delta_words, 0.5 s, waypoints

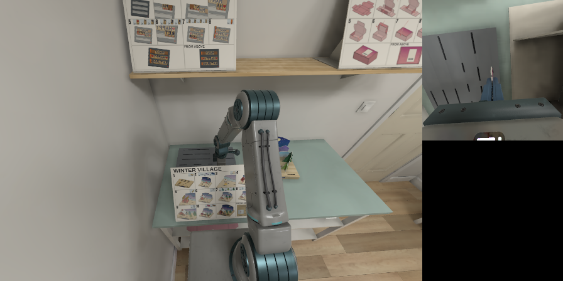R 55 706 514, 0 100 0, 2 0 -100, 2. Base. Head -3 43. Camera 810, 0 68 73, 100 0 0

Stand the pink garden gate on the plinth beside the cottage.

R right 203 up 2 away 5 cw 2 close 2 B500500500
